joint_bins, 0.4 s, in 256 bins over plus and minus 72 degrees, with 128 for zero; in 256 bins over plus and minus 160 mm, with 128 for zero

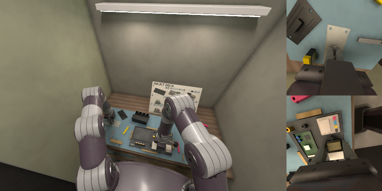R joints -28 39 29 112 7 0 -67, 324 -50 43, 0 0 -100, -100 5 0, 51. L joints 25 57 18 81 0 24 -118, 460 376 27, 0 0 -100, -100 6 0, 11. Torso joints 823. Base. Camera 23 17 842, 70 13 -70, 18 -98 0

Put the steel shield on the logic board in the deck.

128 127 124 132 125 129 130 138 128 125 128 130 128 129 128 19 128 128 128 128
